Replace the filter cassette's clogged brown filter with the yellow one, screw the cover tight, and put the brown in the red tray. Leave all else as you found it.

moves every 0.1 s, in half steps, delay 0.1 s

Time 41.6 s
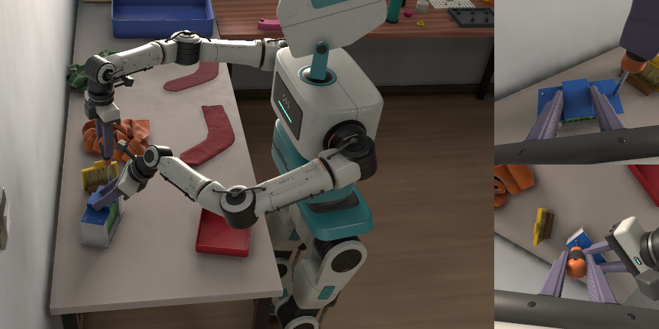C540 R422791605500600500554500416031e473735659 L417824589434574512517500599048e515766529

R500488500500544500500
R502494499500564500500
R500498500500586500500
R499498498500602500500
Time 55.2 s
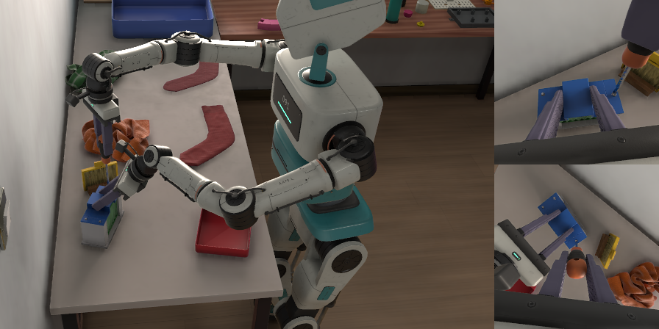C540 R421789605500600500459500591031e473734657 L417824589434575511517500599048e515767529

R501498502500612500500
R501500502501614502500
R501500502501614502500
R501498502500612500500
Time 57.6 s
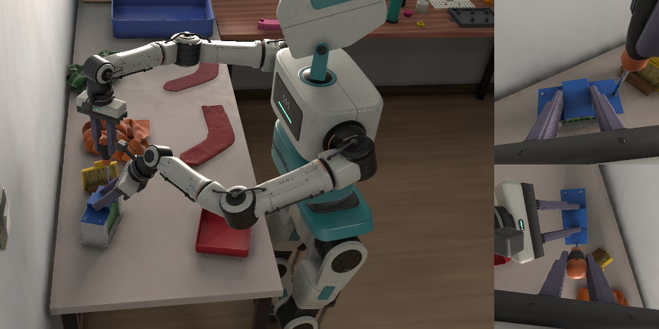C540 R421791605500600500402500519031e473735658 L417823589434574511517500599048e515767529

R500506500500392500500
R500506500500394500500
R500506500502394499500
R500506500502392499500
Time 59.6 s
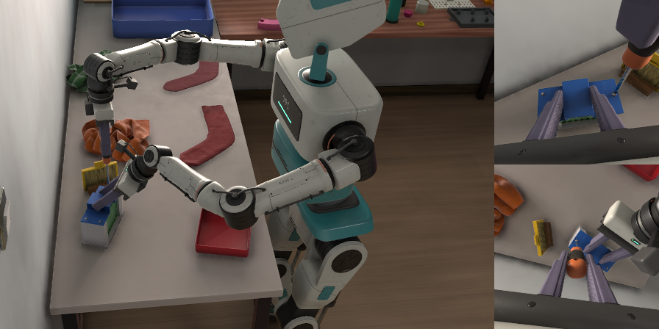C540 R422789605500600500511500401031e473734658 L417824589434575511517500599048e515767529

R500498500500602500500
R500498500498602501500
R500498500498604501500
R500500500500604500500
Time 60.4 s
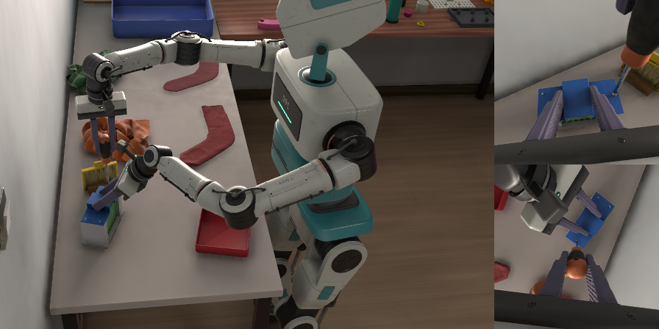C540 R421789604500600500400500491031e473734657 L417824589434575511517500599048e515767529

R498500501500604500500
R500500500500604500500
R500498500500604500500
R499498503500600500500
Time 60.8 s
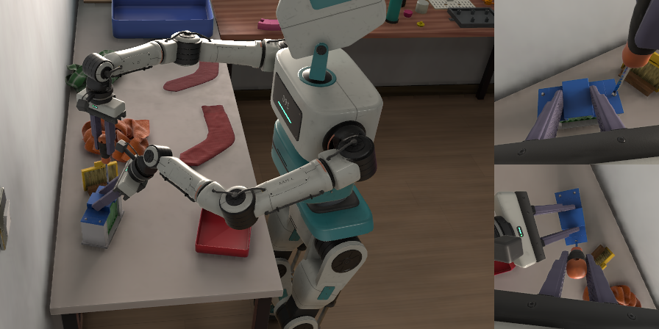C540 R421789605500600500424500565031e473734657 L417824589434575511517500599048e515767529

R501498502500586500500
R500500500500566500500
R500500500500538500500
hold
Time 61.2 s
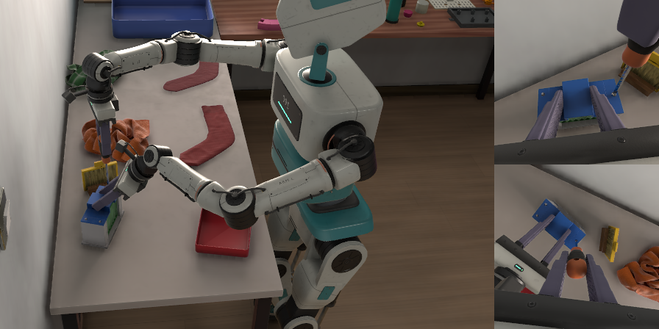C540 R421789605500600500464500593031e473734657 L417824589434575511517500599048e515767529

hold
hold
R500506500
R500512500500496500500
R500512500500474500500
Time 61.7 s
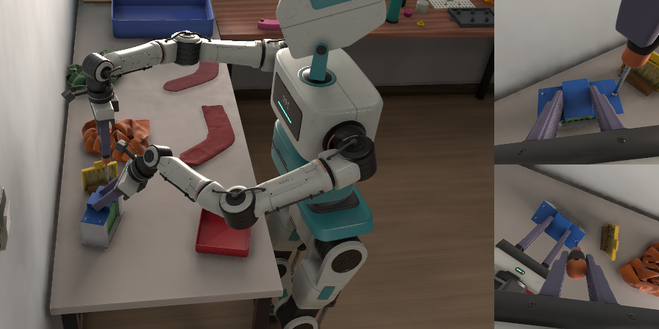C540 R421790605500600500465500593031e473735657 L417824589434575511517500599048e515767529

R500506500500446500500
R500508500500418500500 L500500500
R500506500500400500500
R500506500500394500500
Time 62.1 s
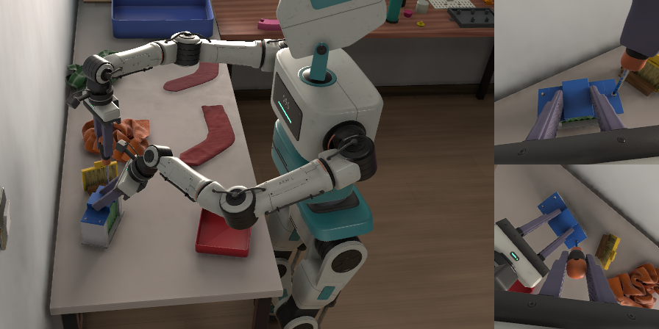C540 R421791605500600500425500567031e473735658 L417823589434574511517500599048e515767529

R499506498500392500500
R499506498500392500500
R500506500500392500500
R500506500500392500500
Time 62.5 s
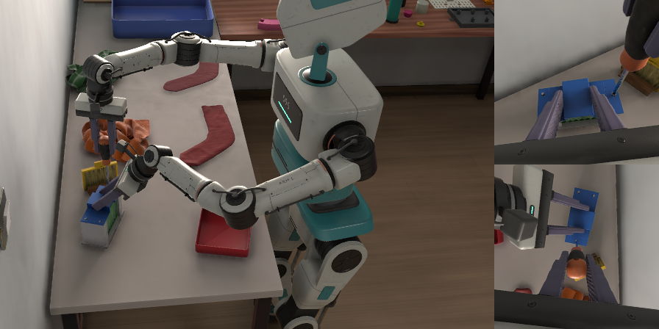C540 R421791604500600500400500491031e473735658 L417823589434574511517500599048e515767529

R500506500500392500500
R500506500500392500500
R500506500500390500500
R500506500500390500500
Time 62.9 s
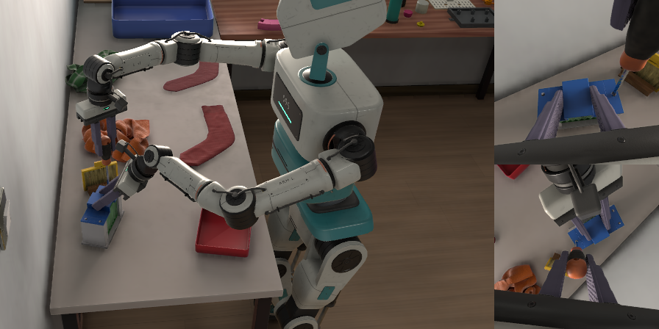C540 R422791605500600500438500421031e473735658 L417823589434574511517500599048e515767529

R500506500500392500500
R500506500500392500500
R498506501500396500500
R498506501500410500500
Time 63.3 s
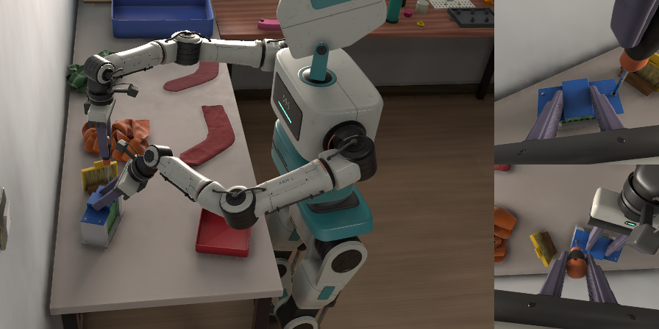C540 R422791605500600500516500401031e473735658 L417823589434574511517500599048e515767529

R498506501500430500500
R500506500500460500500
hold
hold
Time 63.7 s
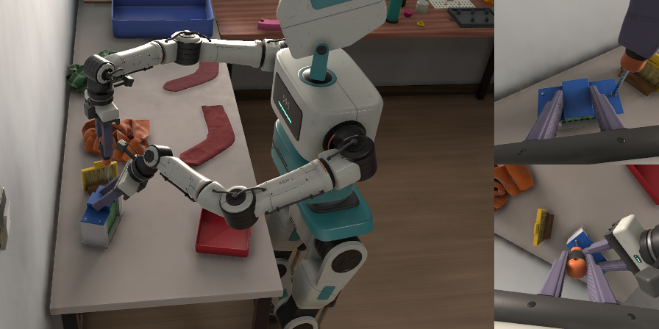C540 R422791605500600500555500417031e473735658 L417823589434574511517500599048e515767529

R499498503
R499490506
R500474512
R503462522501502502500
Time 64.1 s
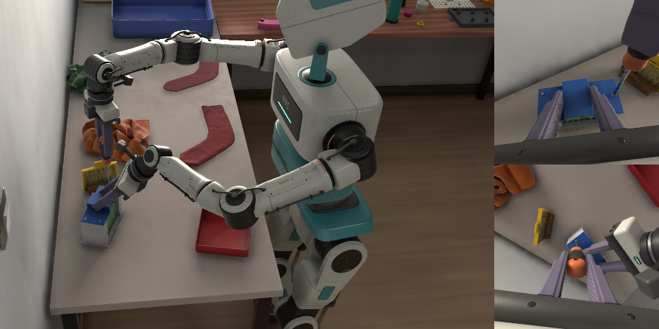C540 R422789605500600500555499417031e473733659 L417824589434575511517500599048e515767529

R504456538497504507500 L500498500
R503458555493506512500 L500496500
R500466574487510520500 L501490502
R501472585483514528500 L501484502
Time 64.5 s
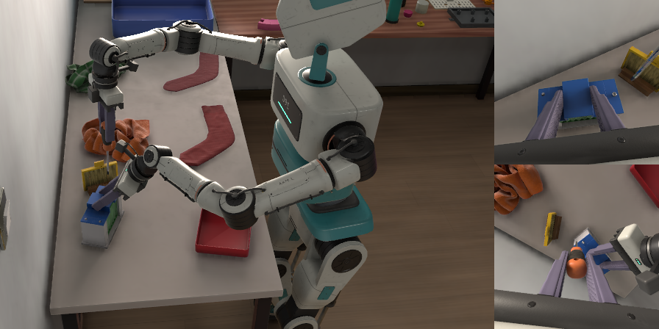C540 R422781615492600497552501415031e474731679 L417823589434575511517500599048e515766529

R502478594479518530500 L504476502
R501482600478518531500 L512472507500502500500
R499484601474518534500 L526474514500504500500
R501484600473518532500 L541480523500506500500
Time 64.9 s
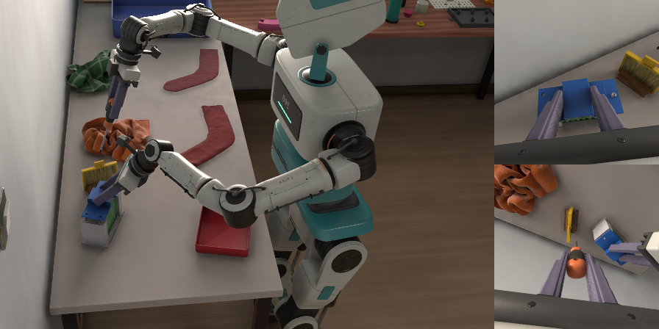C540 R422776637466592483540498408031e486736713 L419818590434574512518500598048e515764527

R501484590475514528500 L557492532500508500500
R502484575479512523500 L570502541499510498500
R502488554487510516500 L577508545499510498500
R500492533492506510500 L578508547500510500500
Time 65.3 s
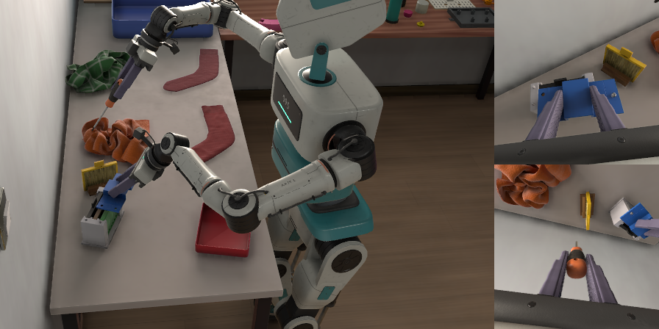C540 R423773655445579473531489405031e505740731 L432816597435575516524500597048e517766523

R499498517496502505500 L571508539502508499500
L560506533502508499500
L544504526500506500500
L527502516500504500500
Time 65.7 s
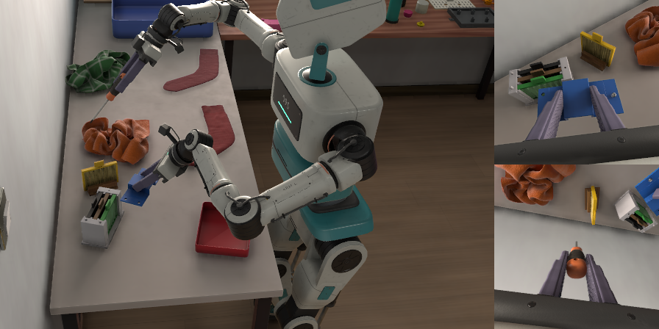C540 R423772658442576472530487405031e508741733 L447818605436574520530500595048e519769522

L513502508
hold
R500498500499500503500
hold
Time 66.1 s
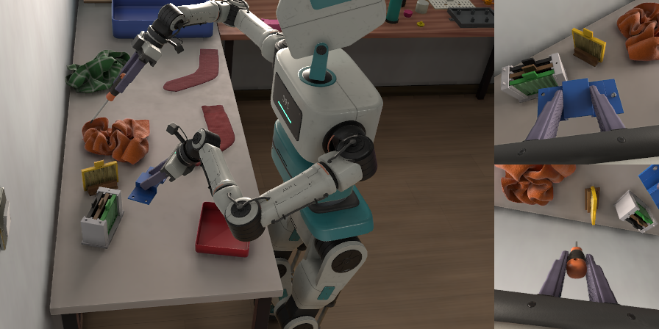C540 R423772658442576472530488405031e508741733 L450818607437574521531500595048e519770522

hold
L500508500
L500522500e501504502
L501542502
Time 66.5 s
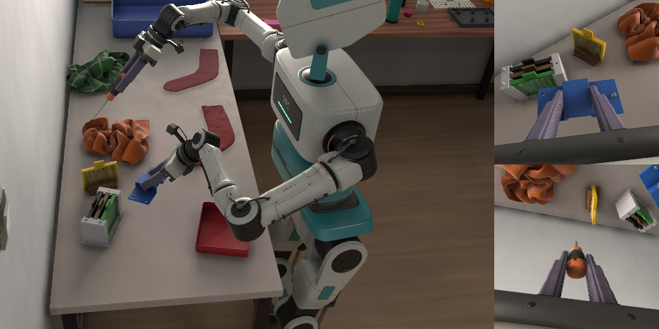C540 R423772658441576472530488405031e508741733 L449819607437574521531500595048e519770522

L502556499499500498500
L502566499
L500568500
L500562500
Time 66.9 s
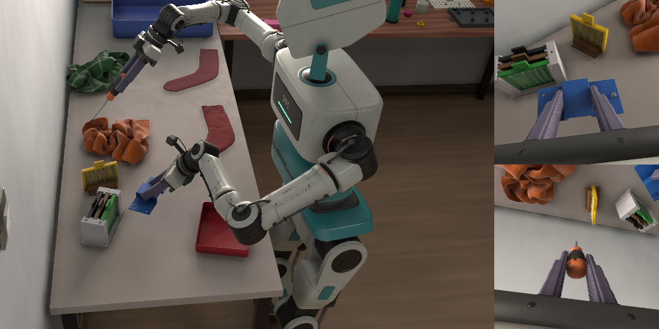C540 R423772658441576472530488405031e508741733 L450832607437575521531500595048e521777524

L502554499
L502542499
L502530499
L500520500e501504504
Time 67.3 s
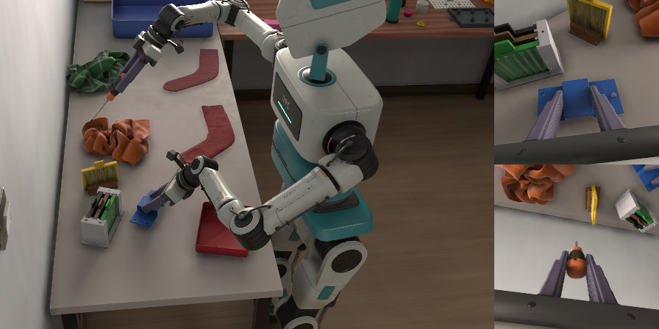C540 R423772658441576472530488405031e508741733 L450843607437575521531500595048e524782526

L501514502e498500504
L500508500
L500504500
hold
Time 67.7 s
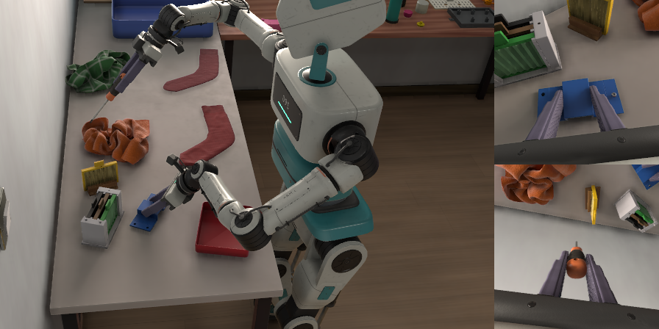C540 R423772658442576472530488405031e508741733 L450846607437575521531500595048e523782526

hold
L500500500500500500518
hold
hold
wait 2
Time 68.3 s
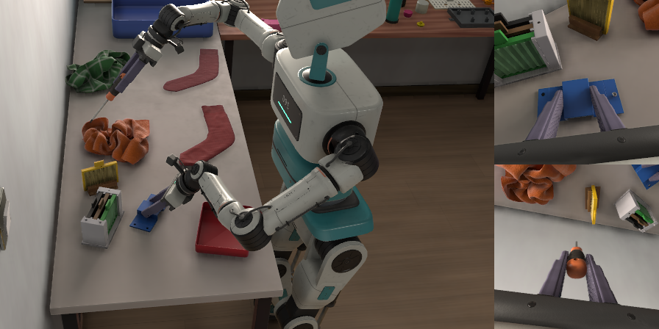C540 R423772658441576472530488405031e508741733 L450846607437575521531500595066e523782526

hold
L502500499
L506494498
R501500497 L511486495
R502500489501498502500 L516472492502498499500
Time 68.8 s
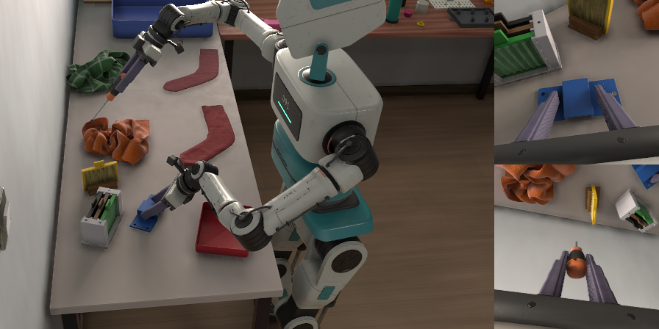C540 R423772658441576472530488405031e508741733 L451845607437575521531500595066e524781525

R506500477504494502500 L519462485507496496500
R513502458507490503500 L517448475513490491500
R520502439510486505500 L511436466519484485500
R525504421514482507500 L501426461526480481500
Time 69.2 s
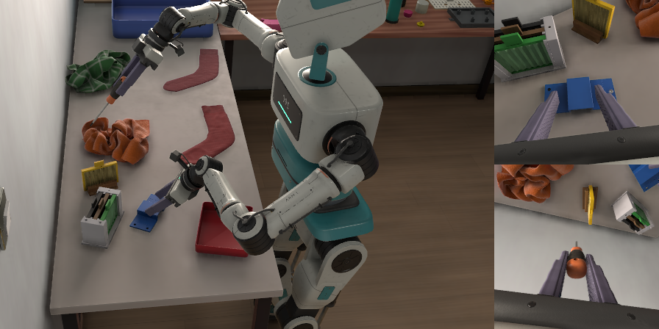C540 R424773651442576471535492407031e503741730 L454836602440576523526491596066e525778517

R526506409515478509500 L492422455531476475500e508460454
R526506404515476509500 L488420453532474472500e505456461
R529506405515478509500 L487420451532472472500e509462466
R529506405515478509500 L487420451531470470500
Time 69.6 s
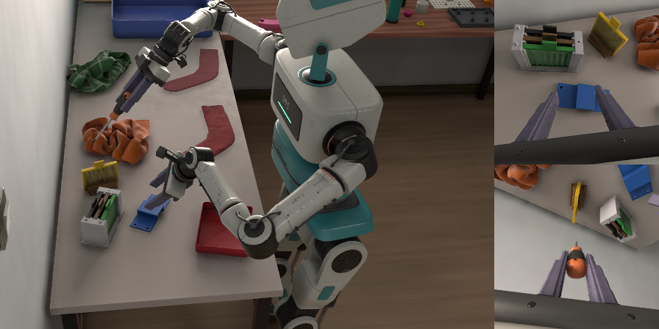C540 R430774631442576471550506414031e490740718 L452818592450581531503467594066e527769508

R529506405517476511500 L487420451530470469500
R527506406517476511500 L487420451529472467500
R527506406517478508500 L487420451527472468500
R529504405517478508500 L488418453526470466500
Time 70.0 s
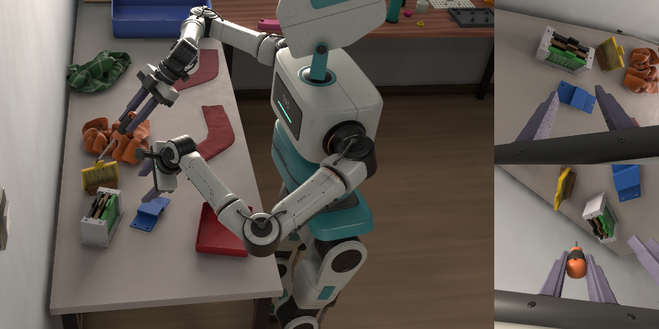C540 R436776610442576472563521425031e479738700 L449800581463584539473450582066e527761505

R529506405515476509500 L490418452525470465500
R529506405515476509500 L488418453522470464500
R528506408515478509500 L488420453519470464500
R525504417513480508500 L489428457515474469500
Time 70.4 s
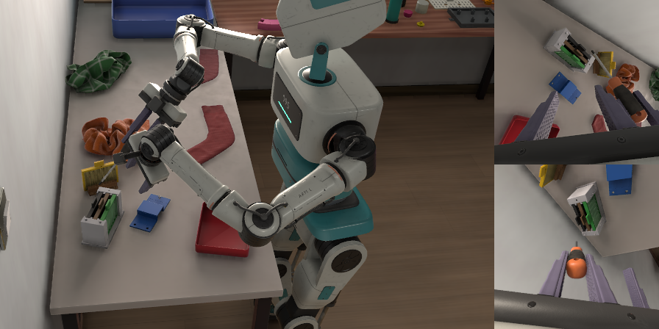C540 R442777589442576472573534441031e473735679 L446782571476585547441449562066e523751506

R522504431512482507500 L491440465511478473500
R516502451508488505500 L494456476509484480500
R511500469505492504500 L496472483506490487500
R505500485 L496488491501494494500
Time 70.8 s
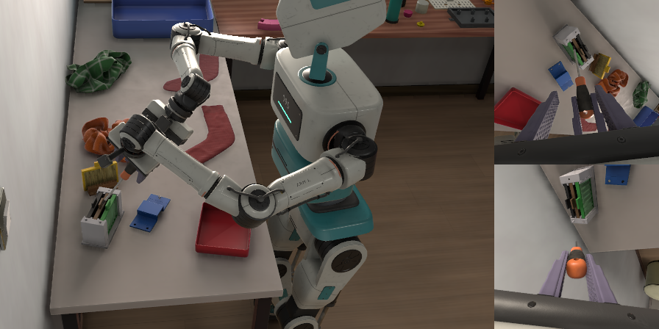C540 R446779575442576472578542453031e473734667 L445770564485584552424457548066e520743510

L499498498
hold
L500502500500500500500
hold
